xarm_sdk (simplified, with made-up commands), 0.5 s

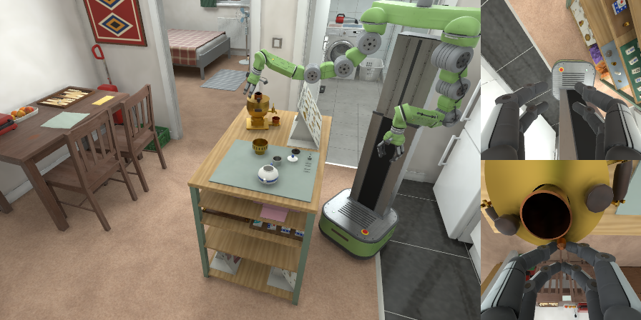R 483 -717 1086, 20 -29 -94, 82 57 0, 9, tips 19 -11 146, 18 14 146, -18 5 145, -18 -6 145. L 238 133 935, 0 0 -100, 0 -100 0, 40, tips 18 28 146, 18 -28 146, -18 -28 146, -18 28 146. Base. Camera 1596 585 1794, -51 -63 -58, -77 63 -2
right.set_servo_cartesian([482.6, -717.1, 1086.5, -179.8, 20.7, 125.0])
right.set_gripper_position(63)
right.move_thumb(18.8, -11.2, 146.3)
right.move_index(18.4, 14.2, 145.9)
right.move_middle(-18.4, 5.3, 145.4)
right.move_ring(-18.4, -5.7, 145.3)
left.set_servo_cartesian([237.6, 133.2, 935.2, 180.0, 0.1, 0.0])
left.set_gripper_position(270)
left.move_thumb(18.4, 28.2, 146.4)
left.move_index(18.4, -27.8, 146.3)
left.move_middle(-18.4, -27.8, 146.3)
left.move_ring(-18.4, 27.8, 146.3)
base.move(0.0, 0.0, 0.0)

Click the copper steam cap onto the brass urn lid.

right.set_servo_cartesian([481.9, -716.8, 1080.9, -179.8, 20.4, 124.7])
right.set_gripper_position(0)
right.move_thumb(18.8, 0.7, 141.2)
right.move_index(18.4, -1.6, 139.1)
right.move_middle(-18.4, -8.5, 138.5)
right.move_ring(-18.4, 8.1, 138.4)
left.set_servo_cartesian([237.7, 133.2, 935.2, 179.9, 0.1, 0.0])
left.set_gripper_position(269)
left.move_thumb(18.4, 28.0, 146.3)
left.move_index(18.4, -27.5, 146.3)
left.move_middle(-18.4, -27.5, 146.3)
left.move_ring(-18.4, 27.5, 146.3)
base.move(-0.2, 0.0, 0.0)
